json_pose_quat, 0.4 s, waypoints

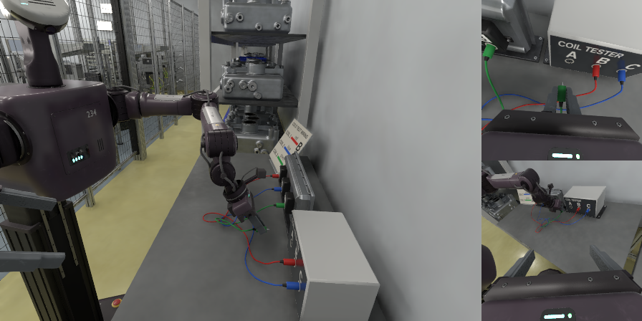R 333 -304 1173, 46 69 -56, 73 -65 -21, 110. L 614 65 956, 55 8 -83, 24 -97 7, 15. Base. Camera 677 -549 1433, -19 90 -40, 97 22 3
{"right": {"position": [0.333, -0.304, 1.173], "rotation": [0.274, -0.826, -0.314, -0.380], "gripper": 0.110}, "left": {"position": [0.614, 0.065, 0.956], "rotation": [0.003, -0.949, -0.124, -0.291], "gripper": 0.015}, "base": [0.000, 0.000, 0.000]}

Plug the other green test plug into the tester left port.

{"right": {"position": [0.333, -0.303, 1.174], "rotation": [0.274, -0.826, -0.315, -0.380]}, "left": {"position": [0.657, 0.059, 0.925], "rotation": [0.025, -0.950, -0.084, -0.298], "gripper": 0.000}}
